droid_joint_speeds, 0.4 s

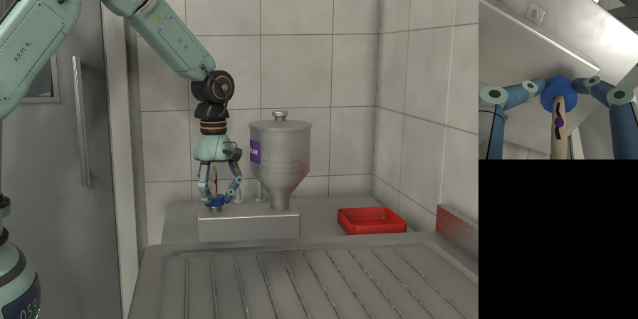R joints -32 25 104 -6 44 -148, 398 259 91, 0 0 -100, -100 -9 0, 37, tips 0 -25 146, 22 14 147, -24 14 147. Torso joints 278. Base. Camera 459 -824 412, 0 98 -21, 100 0 -1

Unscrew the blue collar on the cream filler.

[-0.01, 0.00, 0.00, -0.01, 0.01, 0.26, 0.68, 0.000, -0.053, 0.016, 0.058, 0.034, 0.023, -0.055, 0.034, 0.021, 0.000, 0.000, 0.000, 0.000]
